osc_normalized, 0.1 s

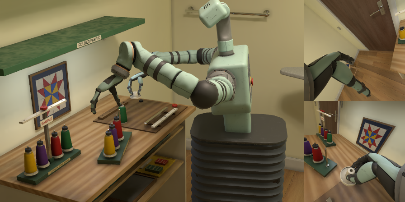R 503 -231 183, -9 49 -87, 99 16 -1, 17, tips 13 26 105, 18 56 106, 3 55 105. L 409 521 394, 0 0 -100, -71 -71 0, 81, tips 13 10 103, 18 -89 104, 3 -90 105. Base. Camera -64 1917 948, 21 -92 -34, -98 -21 -3

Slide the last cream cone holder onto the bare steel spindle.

[0.033, 0.143, 0.012, -0.003, 0.002, -0.020, 0.95, 0.000, 0.000, 0.000, 0.000, 0.000, 0.000, 0.000, 0.000, 0.000, 0.000, 0.000, 0.000, 0.000, 0.000, 0.000, -1.00, 0.000, 0.000, 0.000, 0.000, 0.000, 0.000, 0.000, 0.000, 0.000, 0.000, 0.000, 0.000]
